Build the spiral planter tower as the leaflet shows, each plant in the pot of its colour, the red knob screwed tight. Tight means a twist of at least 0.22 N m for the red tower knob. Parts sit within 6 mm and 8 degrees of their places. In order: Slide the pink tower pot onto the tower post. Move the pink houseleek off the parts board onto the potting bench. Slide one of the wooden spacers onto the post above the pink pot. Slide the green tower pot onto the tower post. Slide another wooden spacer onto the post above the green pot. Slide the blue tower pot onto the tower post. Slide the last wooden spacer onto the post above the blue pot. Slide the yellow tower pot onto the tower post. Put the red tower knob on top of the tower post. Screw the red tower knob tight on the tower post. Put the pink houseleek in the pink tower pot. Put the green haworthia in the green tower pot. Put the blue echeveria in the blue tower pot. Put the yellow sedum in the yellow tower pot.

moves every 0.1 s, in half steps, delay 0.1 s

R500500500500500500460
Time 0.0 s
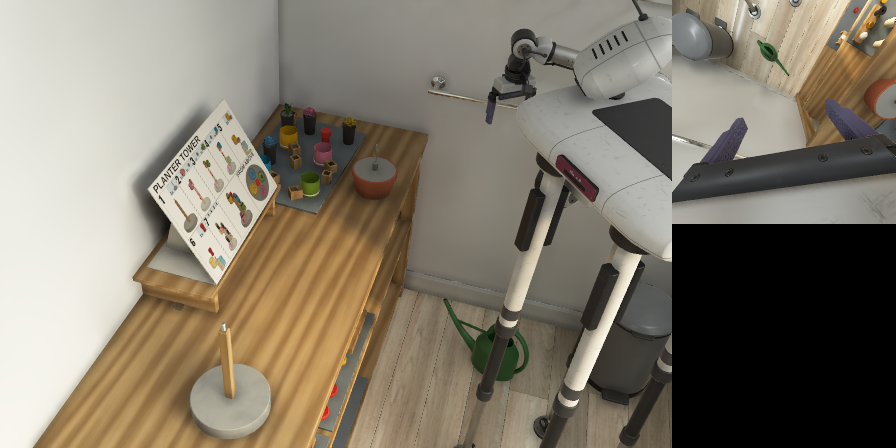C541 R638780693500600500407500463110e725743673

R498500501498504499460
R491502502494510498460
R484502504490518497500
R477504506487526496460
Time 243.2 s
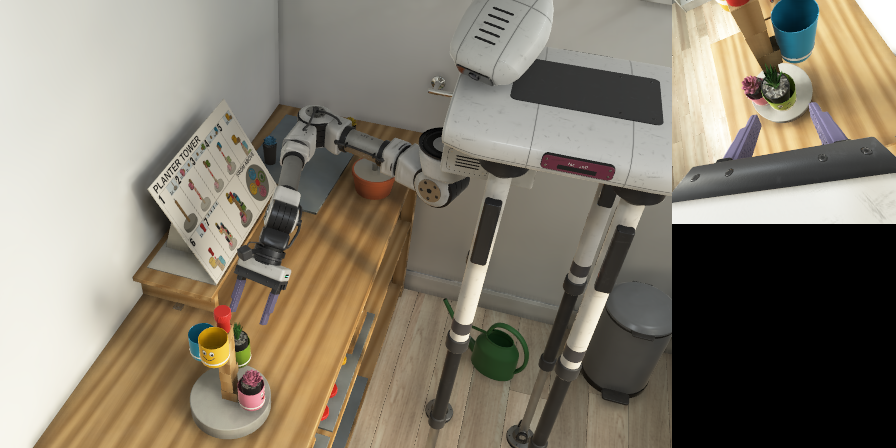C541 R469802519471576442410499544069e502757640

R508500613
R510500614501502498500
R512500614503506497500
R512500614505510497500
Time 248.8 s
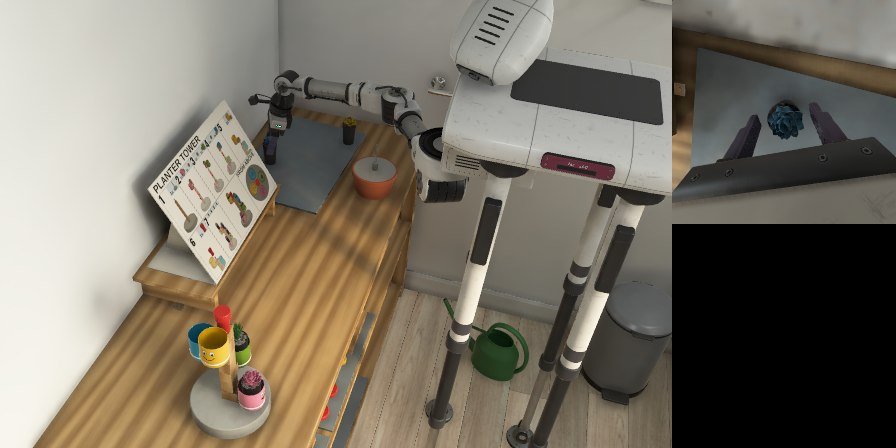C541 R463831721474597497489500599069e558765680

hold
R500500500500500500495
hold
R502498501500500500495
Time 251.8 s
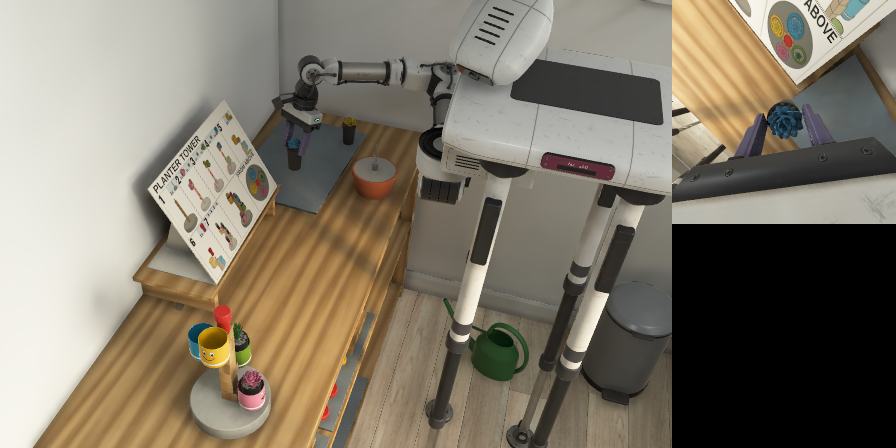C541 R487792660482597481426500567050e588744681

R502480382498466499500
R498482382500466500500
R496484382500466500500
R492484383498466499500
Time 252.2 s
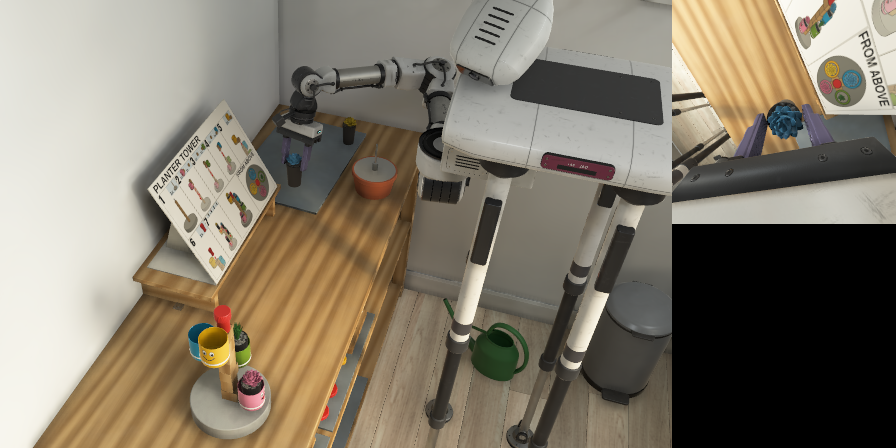C541 R488788636488597478412500547050e582742680

R489486384498466499500
R487486385498468499500
R485488385499468502500
R483488384499466502500
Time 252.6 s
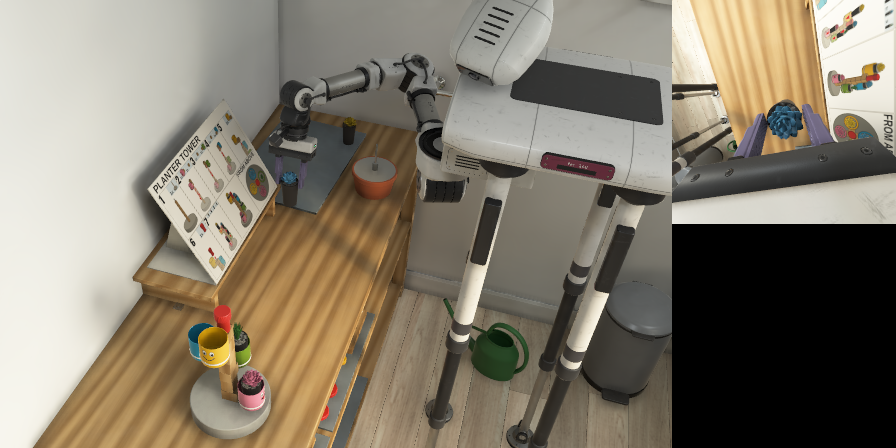C541 R486785612494597475403500525050e566739679

R480490385500466500500
R475490388498468499500
R473490388498468499500
R471490389500466500500
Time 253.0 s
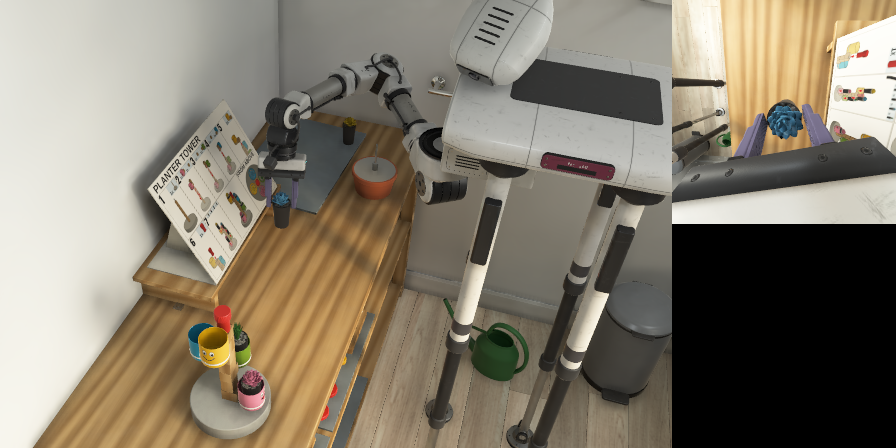C541 R482783588500597474400500501050e545736673

R469490388499466502500
R466488390499468502500
R464488391499468502500
R461488392500466500500
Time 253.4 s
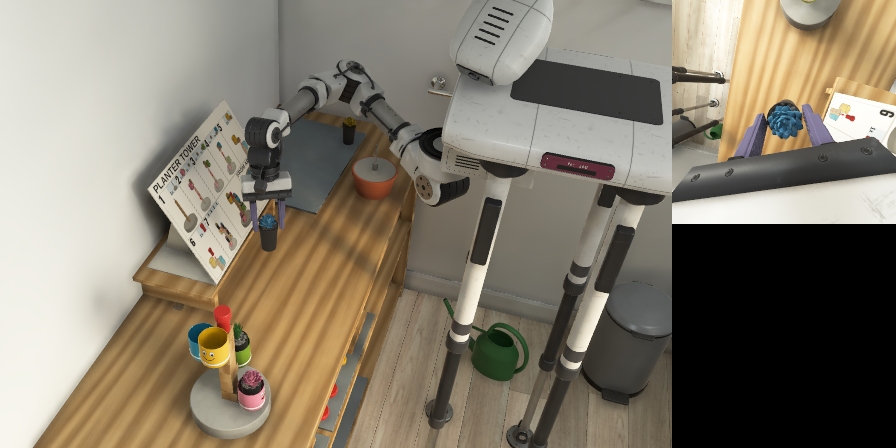C541 R477781564506597475403500477050e523734658

R459490394498466499500
R456488395498468501500
R453488398499468502500
R451486400499468502500
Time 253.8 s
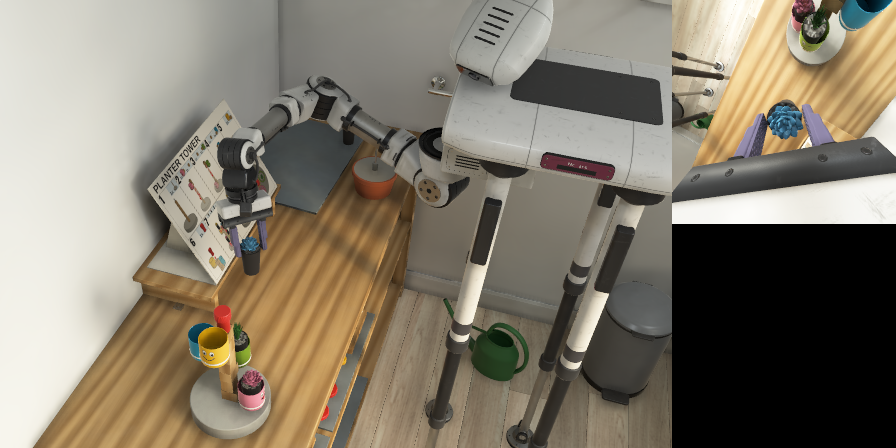C541 R468779542512596477411500454050e505735638

R447484398499468502500
R443484404499468502500
R444482408499468502500
R450484422499472502500
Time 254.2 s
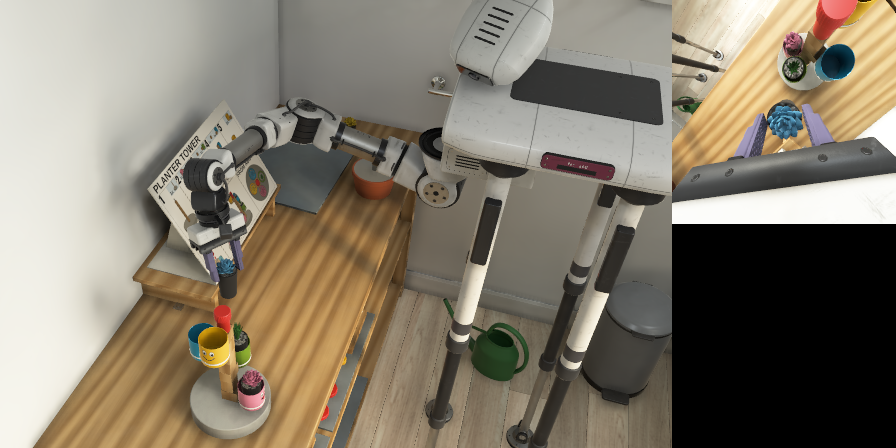C541 R458775521518596480425500434050e494736613

R461488442501480502500
R474492467501488502500
R487496488
hold
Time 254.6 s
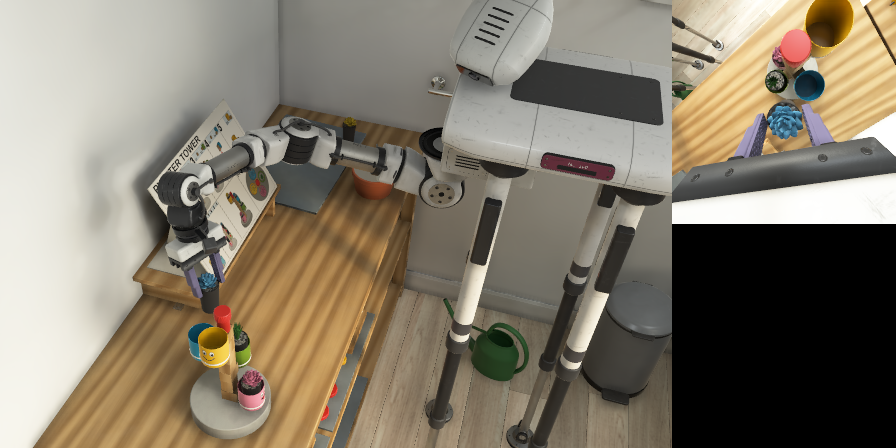C541 R452773509519597483434500425050e491736593

hold
hold
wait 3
R498500499
hold
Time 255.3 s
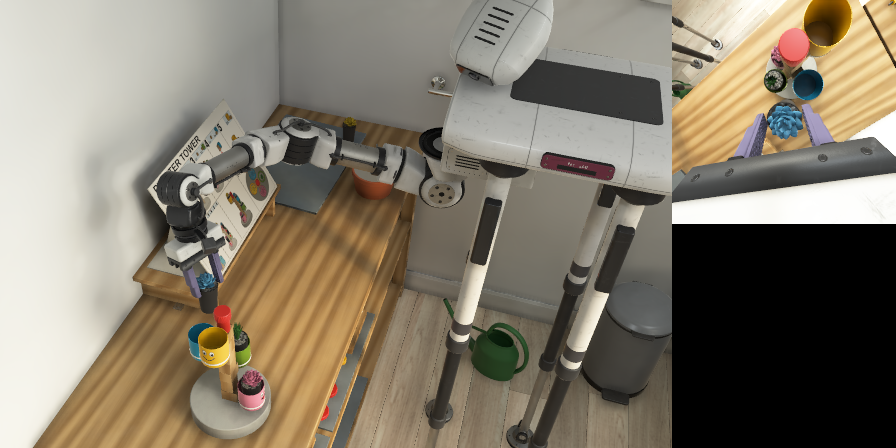C541 R451773510519597483434500425050e491736592

hold
hold
R497500476
R492502450
R489508432
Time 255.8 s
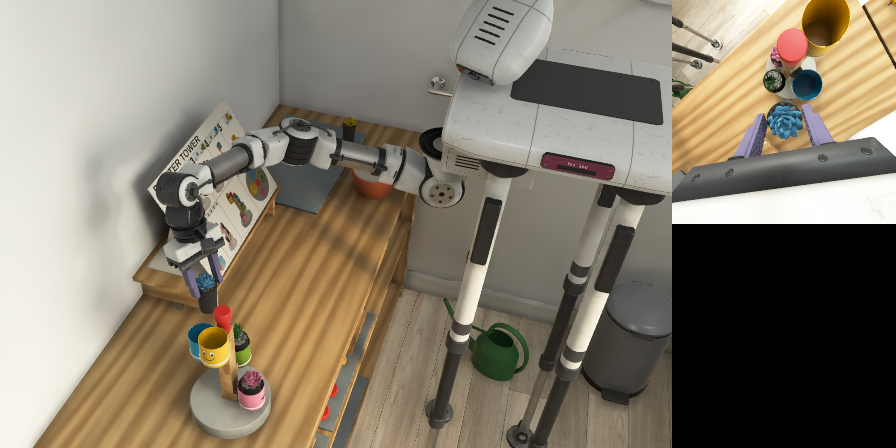C541 R451773508519597483434500425050e491736590

R487516431500500500500
R493534454
R497554482
R498562499
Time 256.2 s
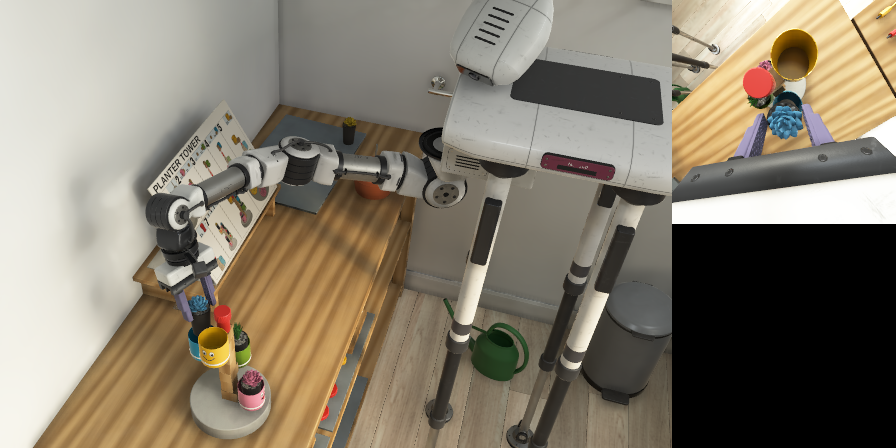C541 R449777495520597483434500425050e492739575

R500558500
R500548500
R500534500
R500518500
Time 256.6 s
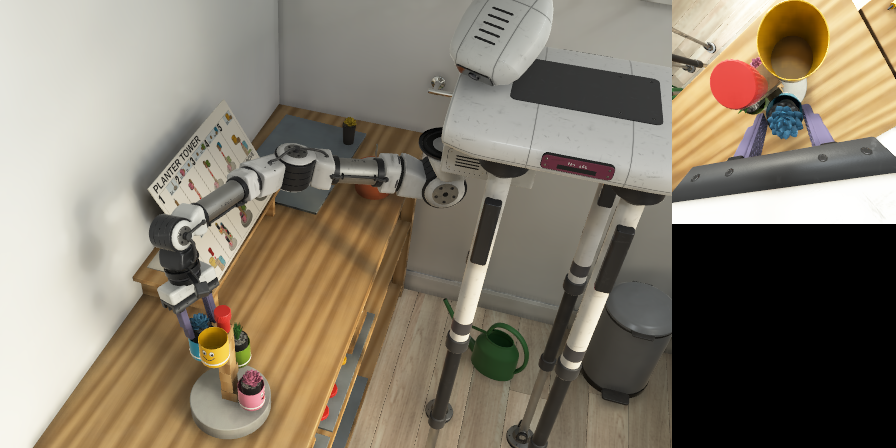C541 R449789495519597483434500425050e491745578

hold
hold
R500502500500500500518
hold
hold
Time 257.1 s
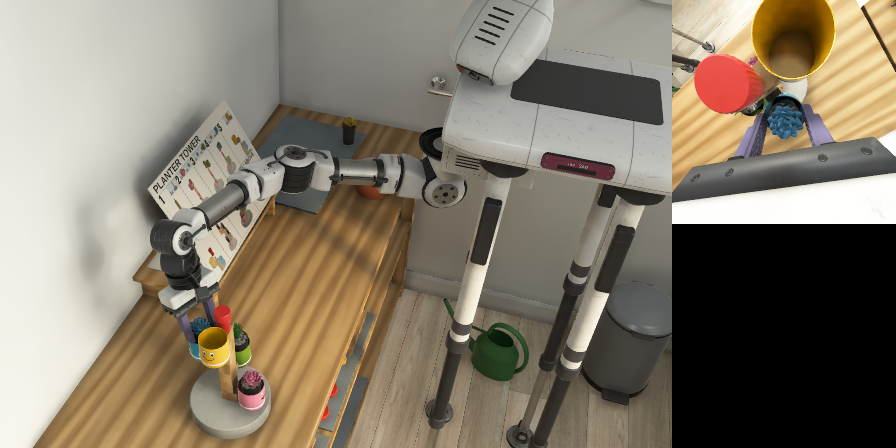C541 R449791495519597483434500425050e490746578

hold
hold
hold
R499486504
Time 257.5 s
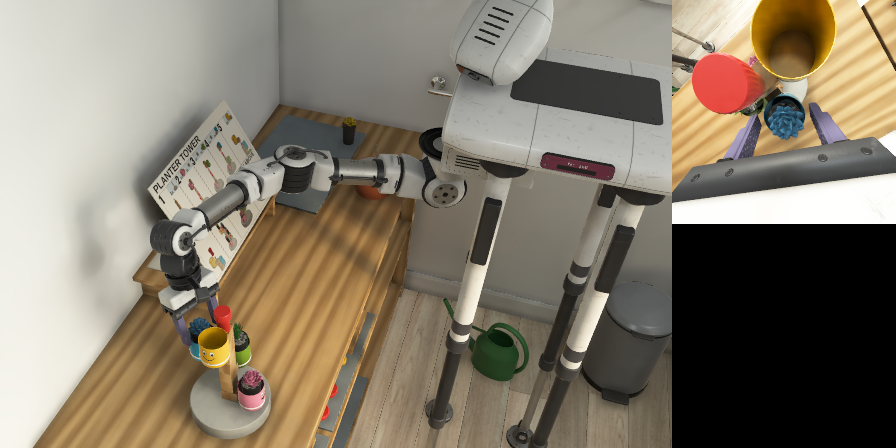C541 R449791495519597483434500425068e490746578

R494464507
R488442511
R487428515500502500500
R495428530500510500500
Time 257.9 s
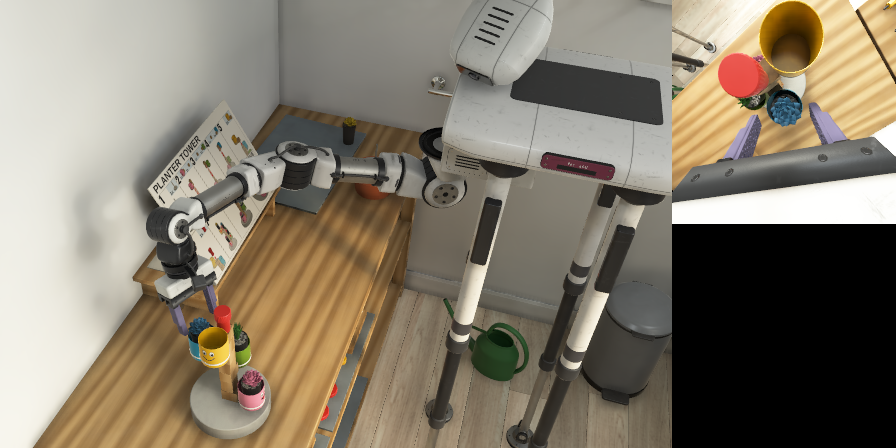C541 R447783497519597483434500425068e491743578

R509434553499520498500
R522452580497528497500e503466609
R531474597497534497500
R537494605499538498500
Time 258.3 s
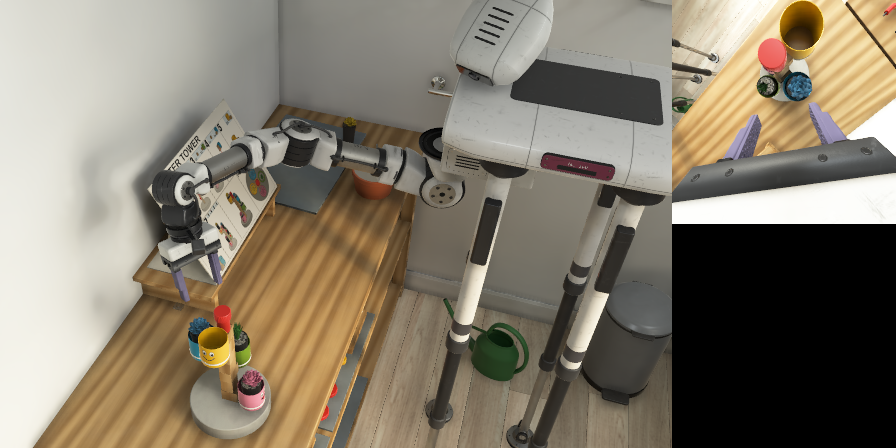C541 R450771509517596479423500436068e492735590

R540504608497540497500
R540508608497538497500
R540512608497538497500
R539514608497538497500
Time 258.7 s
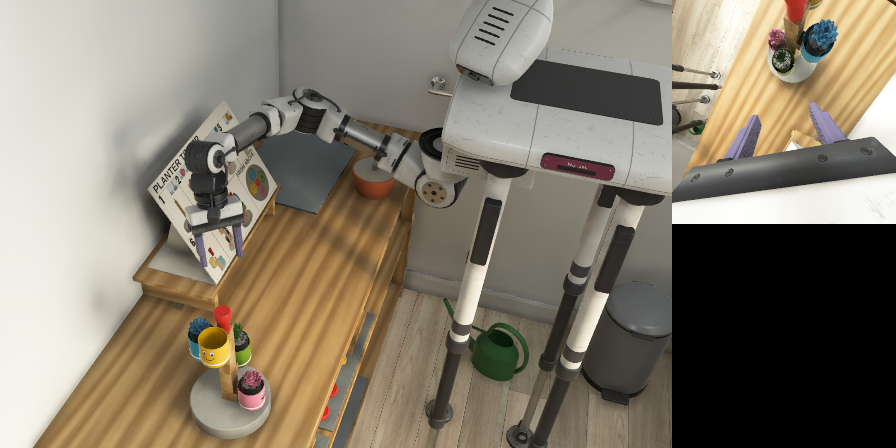C541 R457772532511596473408499460068e497733620

R539514608497538497500
R539516608496538499500
R539518608496538499500e586496601
R536518609496538499500
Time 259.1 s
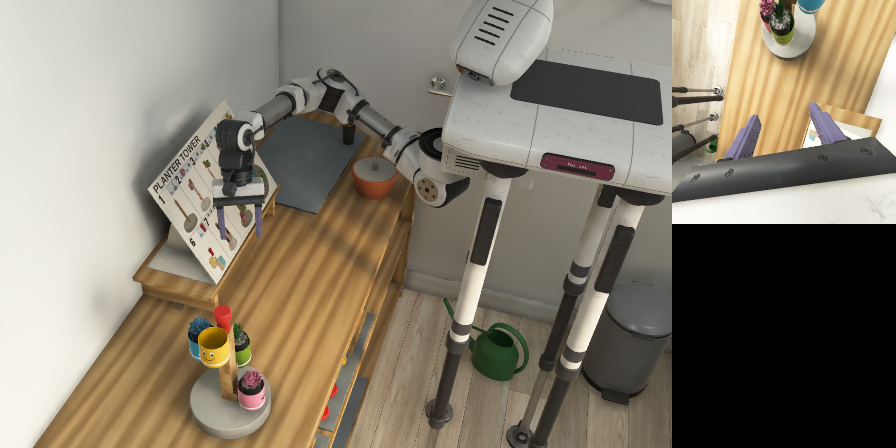C541 R464775554504595468401499487068e510733645

R537516607498538499500
R537518607498538499500
R537520607496538499500
R537520607496538499500
